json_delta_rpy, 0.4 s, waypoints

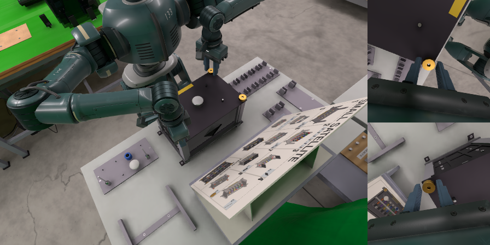R 445 -144 195, 3 3 -100, -97 23 -2, 32. L 271 128 194, 0 0 -100, -98 -20 0, 32. Base. Camera 731 -255 763, -49 23 -84, 57 81 -11

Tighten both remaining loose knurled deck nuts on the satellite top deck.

{"right": {"position": {"x": -0.1, "y": 0.1, "z": 0.2}, "rotation": {"roll": -1.7, "pitch": -0.7, "yaw": 49.2}}, "left": {"position": {"x": 0.1, "y": -0.2, "z": 0.1}, "rotation": {"roll": 0.0, "pitch": 0.0, "yaw": 41.2}}, "base": {"forward": 0.3, "left": 0.0, "turn_left": 0.0}}
